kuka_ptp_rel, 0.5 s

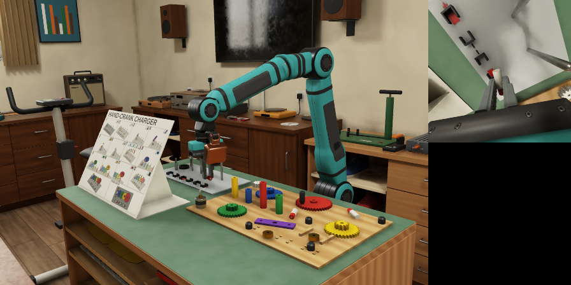R joints 2 8 100 2 72 -78, 728 -16 49, 0 3 -100, -97 25 1, 13. Camera 1467 1043 446, -58 -79 -22, -80 60 -4

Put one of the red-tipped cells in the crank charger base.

PTP_REL {A1 1.27, A2 0.96, A3 -0.27, A4 0.16, A5 -0.45, A6 -10.27}
GRIP(0.0)
